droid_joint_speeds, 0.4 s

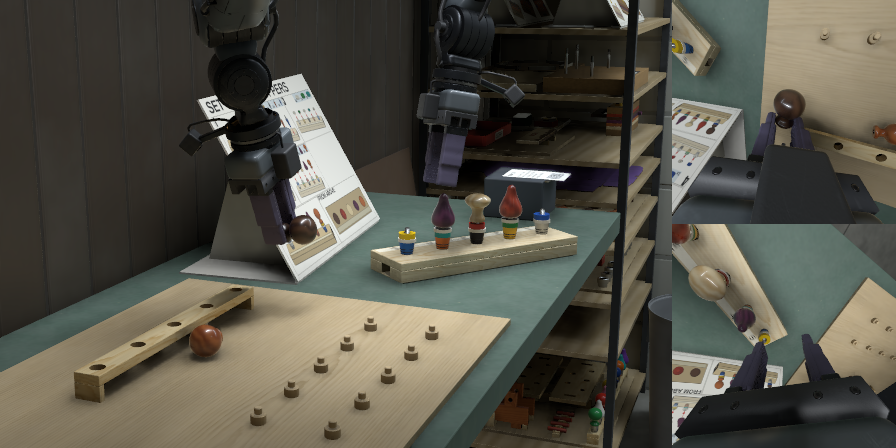R joints 81 22 -102 96 -62 -8 108, 450 -24 155, 2 22 -97, -80 59 12, 49. L joints 77 48 -101 85 -59 8 -40, 504 256 121, -2 -30 -95, -24 93 -28, 25. Torso joints 687. Base. Camera -398 1196 439, 63 -74 -23, -76 -65 -1

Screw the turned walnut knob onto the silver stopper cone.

[0.10, 0.09, -0.14, 0.20, 0.38, 0.07, -1.30, 0.47, -0.34, 0.14, 0.35, 0.41, 0.16, -0.04, 1.49, 1.00, 0.000, 0.000, 0.000, 0.000]
